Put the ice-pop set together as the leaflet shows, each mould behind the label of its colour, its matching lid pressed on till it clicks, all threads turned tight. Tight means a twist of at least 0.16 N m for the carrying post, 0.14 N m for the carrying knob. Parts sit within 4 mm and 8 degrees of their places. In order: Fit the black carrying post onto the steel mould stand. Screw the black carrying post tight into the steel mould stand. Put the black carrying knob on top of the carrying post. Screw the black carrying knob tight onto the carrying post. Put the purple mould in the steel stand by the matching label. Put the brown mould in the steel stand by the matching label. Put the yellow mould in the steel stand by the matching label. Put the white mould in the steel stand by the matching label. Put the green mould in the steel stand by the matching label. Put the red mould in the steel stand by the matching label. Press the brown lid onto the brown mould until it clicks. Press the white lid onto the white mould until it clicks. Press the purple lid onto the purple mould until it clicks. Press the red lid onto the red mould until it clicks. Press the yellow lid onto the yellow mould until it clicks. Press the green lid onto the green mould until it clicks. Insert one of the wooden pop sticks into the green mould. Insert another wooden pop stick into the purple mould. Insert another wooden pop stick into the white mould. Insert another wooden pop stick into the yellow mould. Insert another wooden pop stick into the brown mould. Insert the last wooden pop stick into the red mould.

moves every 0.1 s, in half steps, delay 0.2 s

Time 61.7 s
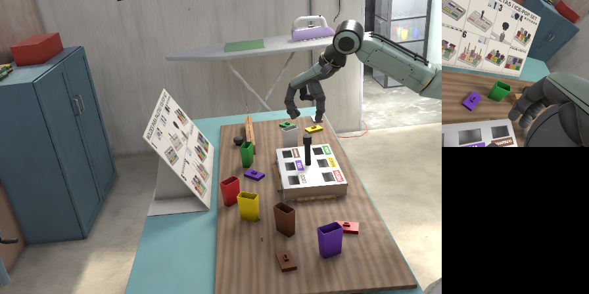C525 R549619545501600500420500561058t519518649i531594650m508595650r486548580e650598510

R500500500498428501500
R498500501498428501500
R498500501498428501500
R500502500498426501500
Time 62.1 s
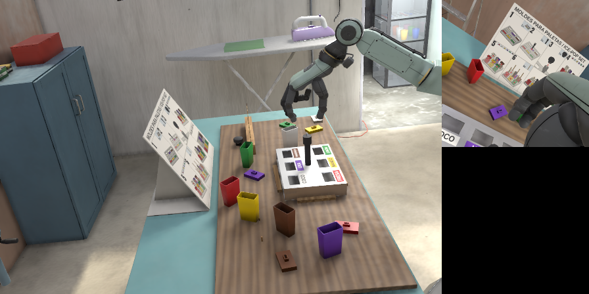C525 R549619545500600501401500510058t519518649i531594650m508595650r486548580e651598515

R500500500499422498500
R498500501499418498500
R498498501497432500500
R501498502497466500500
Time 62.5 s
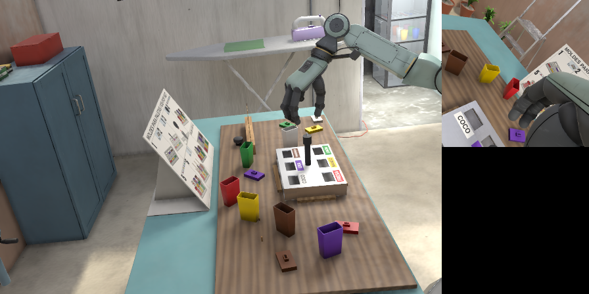C525 R549619545500600501411500454058t519518649i531594650m508595650r486548580e645594523

hold
R502500499
hold
R499500498
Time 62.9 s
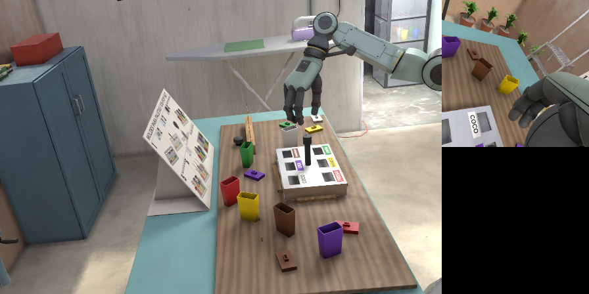C525 R549619546500600500424500434058t519518649i531594650m508595650r486548580e639590528

hold
R499500498 B500500499
R500500497500498500500 B500500498
R500500497 B500500497
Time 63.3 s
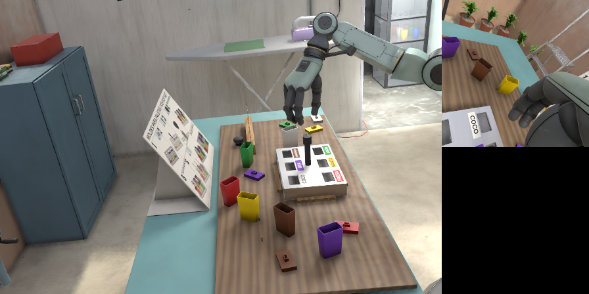C525 R549619545500600500424500435058t519518649i531594650m508595650r486548580e638590528

R499500496 B500500496
B500500495
R498500494 B500500495
R498500491500498500500 B500500494
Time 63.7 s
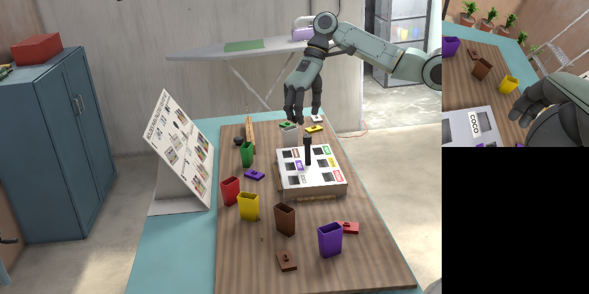C525 R549619546500600500424500435058t519518649i531594650m508595650r486548580e638590528

R499500488 B500500494
R496500488500498500500 B500500493
R495500487500498500500 B500500493
R496500485500496500500 B500500492
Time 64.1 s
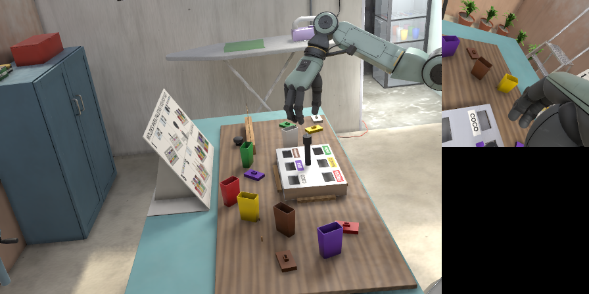C525 R549619547500600500424500435058t519518649i531594650m508595650r486548580e639590529

R498500484 B500500491
R498500484500498500500 B500500490
R495500481500496500500 B500500490
R494500479500496500500 B500500489
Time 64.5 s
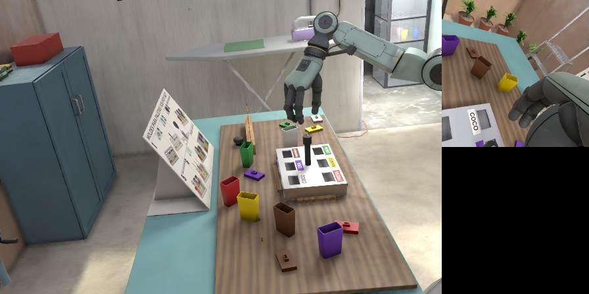C525 R549619547500600500423500436058t519518649i531594650m508595650r486548580e639590529

R494500479500496500500 B500500489
R493500478500496500500 B500500488
R493500475500496500500 B500500487
R493500475500496500500 B500500487
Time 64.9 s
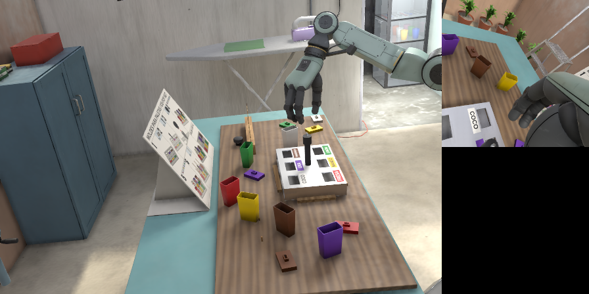C525 R550619548500600500423500436058t519518649i531594650m508595650r486548580e639590530

R493498475500494500500 B500500486
R493498472500494500500 B500500486
R492500471498494501500 B500500485
R493502468498494501500 B500500484
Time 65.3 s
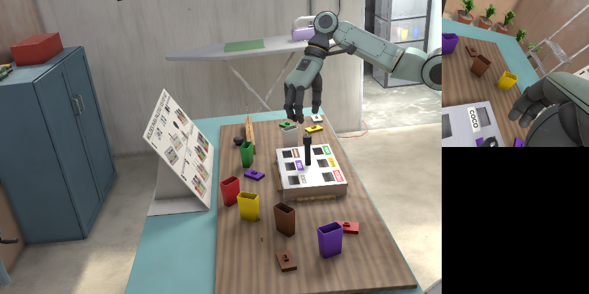C525 R550619549500600501423501436058t519518649i531594650m508595650r486548580e639590530

R492500471500494500500 B500500484
R491500469500494500500 B500500484
R490500465500494500500 B500500483
R492500463500494500500 B500500482
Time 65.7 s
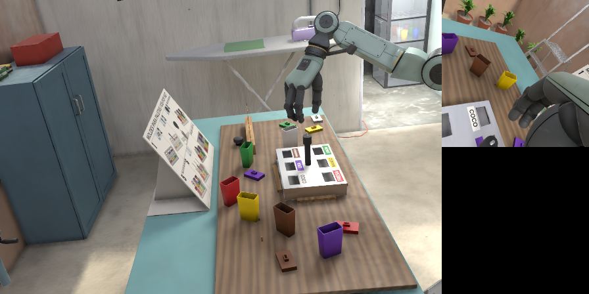C525 R550619549500600500423500436058t519518649i531594650m508595650r486548580e639591531

R492500463500494500500 B500500482
R492500463500492500500 B500500481
R489500460498492501500 B500500481
R488500461498492501500 B500500480
